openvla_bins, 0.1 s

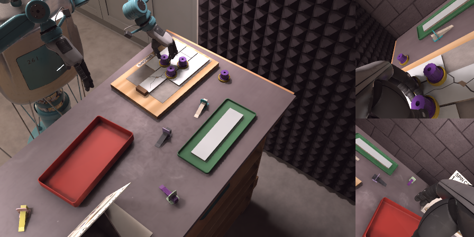R -310 -134 1235, 3 62 79, 69 56 -47, 96, tips 15 -12 123, 21 106 124, 4 106 125. L -52 -240 1541, 3 62 79, -96 -21 20, 21, tips 15 -28 124, 24 -63 125, 7 -64 125. Base. Camera 1130, -3 -62 -79

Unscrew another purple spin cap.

128 128 128 128 128 128 255 128 128 128 128 128 128 128 128 128 128 128 128 126 104 96 15 128 128 128 128 128 128 128 128 128 128 128 128
